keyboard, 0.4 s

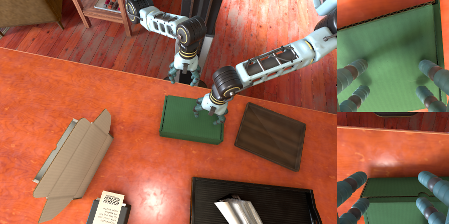R 73 610 402, -1 100 -9, 99 -1 -15, 59, tips 19 -38 131, 19 38 131, -19 38 132, -19 -38 131. L 167 644 259, -3 100 -5, 91 0 -40, 59, tips 18 38 131, 19 -37 131, -19 -38 131, -19 38 131. Base. Camera 744, 2 92 39, 100 -2 0

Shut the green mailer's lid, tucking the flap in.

R> a1 L> d1 f8 w2 z2 index 0 0 1
